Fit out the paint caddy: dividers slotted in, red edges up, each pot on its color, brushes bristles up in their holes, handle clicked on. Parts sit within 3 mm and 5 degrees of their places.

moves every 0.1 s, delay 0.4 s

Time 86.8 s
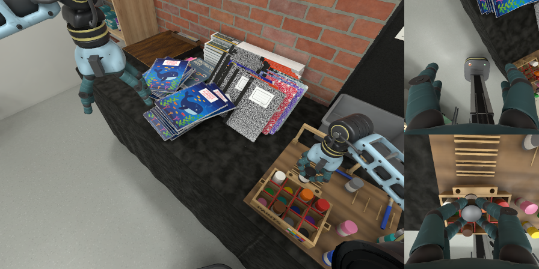C551 R588643323501600501575500434012t519486630i519514631m481514630r481486630e611590250 L450573338500600500598500522112t519566631i519434631m481434631r481566631e403529278

R492514444
R493522452
R495518469
R497509485
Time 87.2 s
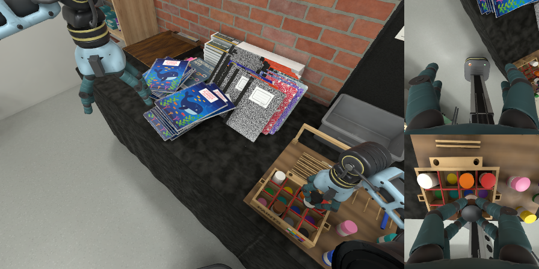C551 R584643302500600501575500434012t519486630i519514631m481514630r481486630e608589228 L450573338500600500598500522112t519566631i519434631m481434631r481566631e403529279

hold
hold
hold
R500500499
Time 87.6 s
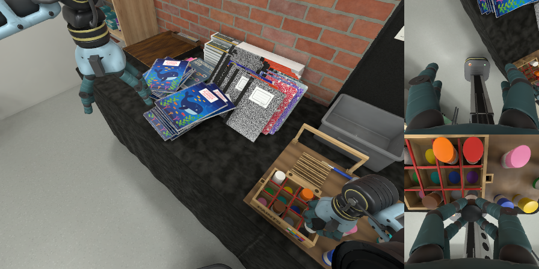C551 R583649290501600501575500434012t519486630i519514631m481514630r481486630e604585217 L450573338500600500598500522112t519566631i519434631m481434631r481566631e403529279

L499497498
Re498496500 L499493498e500494500
Re498492501 L499488499e500488500
Re498487502 L500483499e500483500
Re499484502 L500481499e501481500
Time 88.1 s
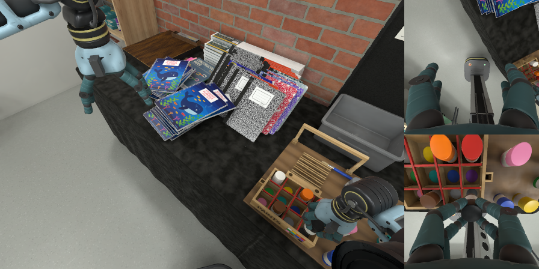C551 R583650289501600500575500434012t519486630i519514631m481514630r481486630e604585216 L450573338500600500598500522112t519566631i519434631m481434631r481566631e403529279

Re498483503 L500478498e500479500
Re498483503 L499478498e500478500
Re498485503 L499479499e500480500
Re498487502 L499482499e500483500
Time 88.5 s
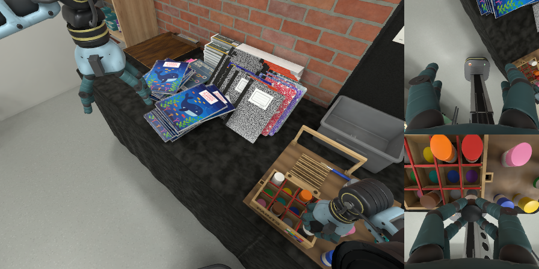C551 R583654289500600500575500434012t519486630i519514631m481514630r481486630e603586217 L450572338500600500598500522112t519566631i519434631m481434631r481566631e403528279

Rt499512495e498490502 L499486499e500487500
R500498499 L499491498e500491500
hold
hold
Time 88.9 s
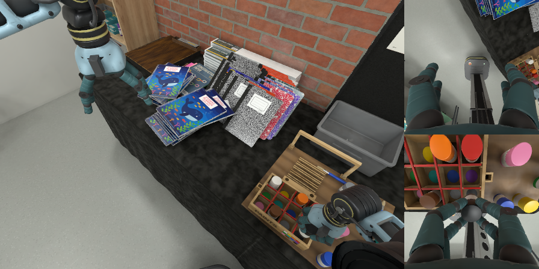C551 R583662289501600500575500434012t519486630i519514631m481514630r481486630e602588218 L450572338500600500598500522112t519566631i519434631m481434631r481566631e403528279

hold
R500512499499500500500
R501525499498500500500
R501529500
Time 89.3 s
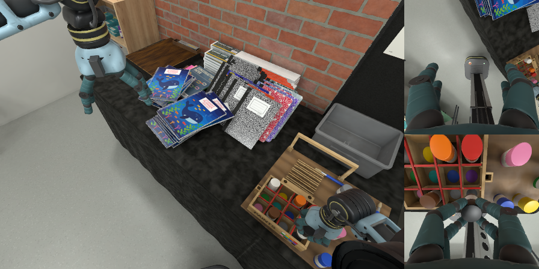C551 R583665289501600500575500434013t519486630i519514631m481514630r481486630e602589218 L450573338500600500598500522112t519566631i519434631m481434631r481566631e403529279

R500524500
R500516499500500500500
R500510498
R499504499
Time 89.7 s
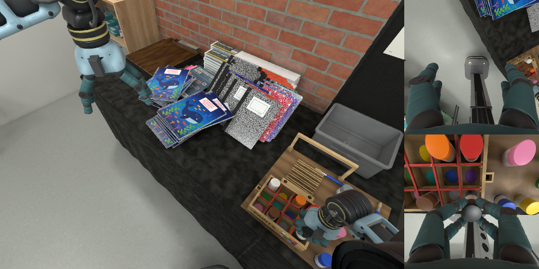C551 R583670289500600499575499434013t519486630i519514631m481514630r481486630e602592220 L450573338500600500598500522112t519566631i519434631m481434631r481566631e403529279

hold
hold
hold
R500500499t500509497i500482492m500483492r500517493
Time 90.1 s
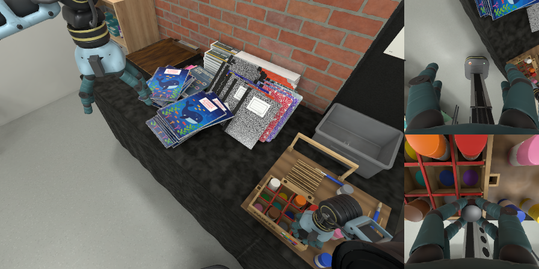C551 R583676289500600498575498434013t519486630i519514631m481514630r481486630e601593221 L450573338500600500598500522112t519566631i519434631m481434631r481566631e403529279

Rt500503499i500494498m500494498r500506498
Rt500499500i500501500m500501500r500499500
Rt500497500i500503500m500503500r500497500
Rt500496500i500505500m500505500r500496500
Rt500493500i500509500m500508500r500493500
